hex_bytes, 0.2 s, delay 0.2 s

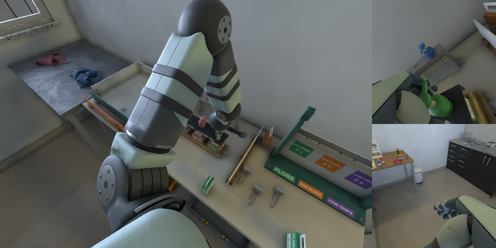R 549 192 -175, 68 73 12, -6 21 -97, 81, tips 13 -10 103, 18 89 104, 3 90 105, -11 90 102. L 144 568 431, -1 100 -2, -27 -2 -96, 55, tips 12 -5 104, 18 -73 105, 3 -73 106, -10 -73 102. Base. Head 58 50. Camera 1516, 0 77 64, 100 0 0

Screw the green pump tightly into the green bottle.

8028048038008008000008008008008008008008008008008008008007FC8067FF80480D6BA7648017E4800800800800800827800800827800800800800800800
